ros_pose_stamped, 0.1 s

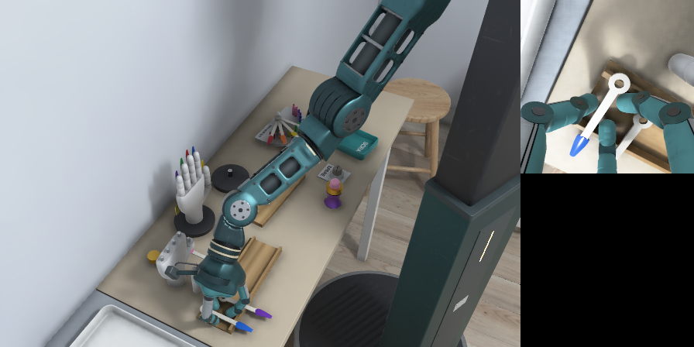R 67 511 24, -5 9 -99, 44 -89 -10, 23, tips 0 -20 153, 17 10 153, -17 10 152. Base. Camera -475 801 997, 59 -42 -69, -59 -81 0
pose: {position: {x: 0.0674, y: 0.5105, z: 0.0242}, orientation: {x: -0.973, y: -0.227, z: 0.012, w: 0.050}}
gripper: {position: 0.0231}
thumb: {thumb_x: 0.0000, thumb_y: -0.0196, thumb_z: 0.1528}
index: {index_x: 0.0172, index_y: 0.0099, index_z: 0.1525}
middle: {middle_x: -0.0174, middle_y: 0.0100, middle_z: 0.1525}
base: {forward: 0.0000, left: 0.0000, turn_left: 0.000}

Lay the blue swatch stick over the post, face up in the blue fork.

pose: {position: {x: 0.0672, y: 0.5107, z: 0.0244}, orientation: {x: -0.973, y: -0.227, z: 0.012, w: 0.050}}
gripper: {position: 0.0132}
thumb: {thumb_x: 0.0000, thumb_y: -0.0143, thumb_z: 0.1528}
index: {index_x: 0.0135, index_y: 0.0071, index_z: 0.1525}
middle: {middle_x: -0.0136, middle_y: 0.0071, middle_z: 0.1525}
